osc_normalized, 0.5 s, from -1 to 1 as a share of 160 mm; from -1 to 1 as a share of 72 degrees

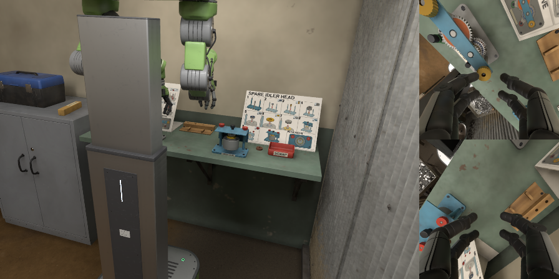R 493 -123 203, 0 0 -100, 72 69 0, 39, tips 18 -28 146, 18 28 146, -18 27 146, -18 -27 146. L 401 104 157, -7 -10 -99, 80 -60 0, 37, tips 18 27 147, 18 -26 147, -18 -25 147, -18 25 147. Base. Camera -987 -561 626, 89 25 -37, 28 -96 4

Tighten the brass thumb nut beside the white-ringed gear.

[0.003, 0.004, -0.001, 0.000, 0.000, 0.000, 0.38, 0.000, 0.000, 0.000, 0.000, 0.000, 0.000, 0.000, 0.000, 0.000, 0.000, 0.000, 0.000, -0.025, 0.204, -0.003, 0.068, -0.054, 0.001, 0.38, 0.000, -0.008, 0.000, 0.000, 0.007, 0.000, 0.000, 0.008, 0.002, 0.000, -0.008, 0.000, 0.000, 0.000, 0.000]
